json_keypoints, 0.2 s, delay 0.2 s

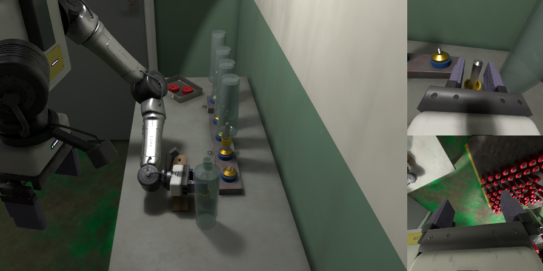R 364 -478 540, 0 0 -100, 0 -100 0, 94. L 507 60 91, 100 9 0, 9 -100 0, 40. Base. Camera 627 -823 915, -11 80 -59, 99 15 2
{"right": {"points": [363.7, -477.6, 660.0, 363.8, -420.7, 539.9, 363.9, -534.7, 540.0]}, "left": {"points": [387.5, 48.8, 90.8, 509.7, 29.5, 90.9, 504.3, 89.7, 91.1]}, "base": [0.0, 0.0, 0.000]}

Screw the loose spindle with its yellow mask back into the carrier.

{"right": {"points": [363.1, -477.5, 660.1, 363.1, -420.6, 540.0, 363.2, -534.6, 540.1]}, "left": {"points": [400.2, 49.7, 90.2, 520.6, 50.3, 90.3, 518.8, 70.6, 90.4]}, "base": [0.0, -0.1, 0.000]}
